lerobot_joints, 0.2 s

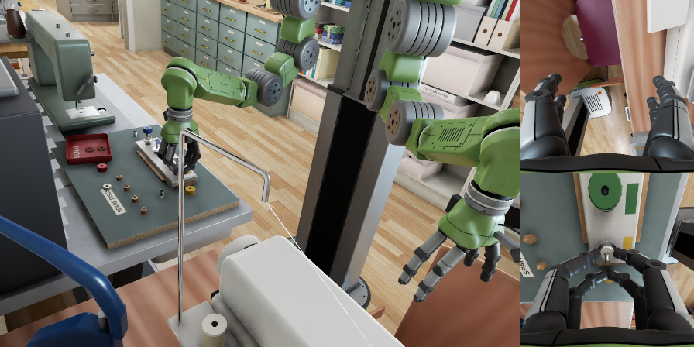R joints -8 -18 64 65 124 143 -47, 470 -143 70, 0 0 -100, -100 2 0, 15, tips 18 -15 146, 18 16 146, -18 6 143, -18 -6 143. L joints 53 -17 91 42 112 158 -137, 332 527 181, 0 0 -100, 96 -28 0, 126, tips 18 74 147, 18 -74 147, -18 -74 147, -18 74 147. Torso joints 674. Base. Camera 904 660 625, -58 -63 -52, -78 61 12
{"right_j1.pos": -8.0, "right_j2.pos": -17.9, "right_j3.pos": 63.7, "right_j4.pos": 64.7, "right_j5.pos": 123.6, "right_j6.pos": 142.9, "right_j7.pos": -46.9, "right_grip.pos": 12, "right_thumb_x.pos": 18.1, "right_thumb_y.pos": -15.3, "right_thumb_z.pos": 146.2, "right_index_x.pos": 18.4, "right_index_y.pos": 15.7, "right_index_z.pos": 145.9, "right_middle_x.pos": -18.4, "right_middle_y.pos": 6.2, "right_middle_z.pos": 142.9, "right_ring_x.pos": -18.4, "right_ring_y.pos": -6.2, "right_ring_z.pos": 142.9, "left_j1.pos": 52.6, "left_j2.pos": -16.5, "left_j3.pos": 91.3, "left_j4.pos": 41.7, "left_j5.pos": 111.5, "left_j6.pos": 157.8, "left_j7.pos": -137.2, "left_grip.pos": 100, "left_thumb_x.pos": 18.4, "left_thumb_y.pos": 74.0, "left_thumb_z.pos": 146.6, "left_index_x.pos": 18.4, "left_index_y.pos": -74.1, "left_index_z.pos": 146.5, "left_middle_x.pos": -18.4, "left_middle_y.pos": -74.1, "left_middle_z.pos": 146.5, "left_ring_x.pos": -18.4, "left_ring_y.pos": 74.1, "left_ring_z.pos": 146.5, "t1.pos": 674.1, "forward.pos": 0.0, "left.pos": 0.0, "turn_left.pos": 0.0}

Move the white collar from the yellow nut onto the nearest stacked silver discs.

{"right_j1.pos": -8.0, "right_j2.pos": -18.0, "right_j3.pos": 63.5, "right_j4.pos": 64.9, "right_j5.pos": 123.9, "right_j6.pos": 142.7, "right_j7.pos": -46.8, "right_grip.pos": 13, "right_thumb_x.pos": 18.2, "right_thumb_y.pos": -15.8, "right_thumb_z.pos": 146.2, "right_index_x.pos": 18.4, "right_index_y.pos": 16.8, "right_index_z.pos": 145.9, "right_middle_x.pos": -18.4, "right_middle_y.pos": 7.7, "right_middle_z.pos": 143.0, "right_ring_x.pos": -18.4, "right_ring_y.pos": -7.7, "right_ring_z.pos": 142.9, "left_j1.pos": 52.6, "left_j2.pos": -16.5, "left_j3.pos": 91.3, "left_j4.pos": 41.7, "left_j5.pos": 111.5, "left_j6.pos": 157.8, "left_j7.pos": -137.2, "left_grip.pos": 100, "left_thumb_x.pos": 18.4, "left_thumb_y.pos": 74.0, "left_thumb_z.pos": 146.6, "left_index_x.pos": 18.4, "left_index_y.pos": -74.1, "left_index_z.pos": 146.5, "left_middle_x.pos": -18.4, "left_middle_y.pos": -74.1, "left_middle_z.pos": 146.5, "left_ring_x.pos": -18.4, "left_ring_y.pos": 74.1, "left_ring_z.pos": 146.5, "t1.pos": 674.1, "forward.pos": 0.2, "left.pos": 0.0, "turn_left.pos": 0.0}
